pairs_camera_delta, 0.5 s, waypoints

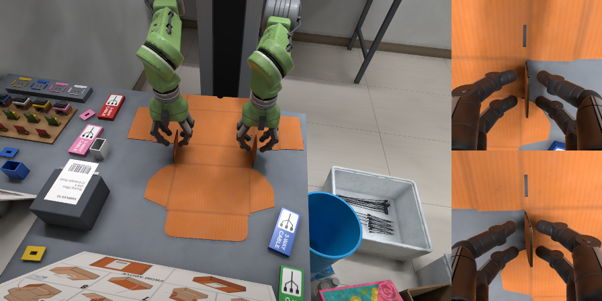R -142 -36 753, -3 62 79, 100 6 -1, 22, tips 19 -19 146, 18 19 147, -18 19 147, -18 -19 147. L 82 -22 752, -3 62 79, 100 6 -1, 23, tips 18 19 147, 18 -19 147, -18 -19 147, -18 19 147. Base. Camera 634, 3 -62 -79

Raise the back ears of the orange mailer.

R: position x=+0 y=+1 z=+0 grip=-16 thumb thumb_x=+0 thumb_y=+8 thumb_z=+0 index index_x=+0 index_y=-9 index_z=+0 middle middle_x=+0 middle_y=-9 middle_z=+0 ring ring_x=+0 ring_y=+10 ring_z=+0 | L: position x=+1 y=+0 z=+0 grip=-19 thumb thumb_x=+0 thumb_y=-11 thumb_z=+0 index index_x=+0 index_y=+9 index_z=+0 middle middle_x=+0 middle_y=+9 middle_z=+0 ring ring_x=+0 ring_y=-9 ring_z=+0 | base forward=+0 left=+0 turn_left=+0.0
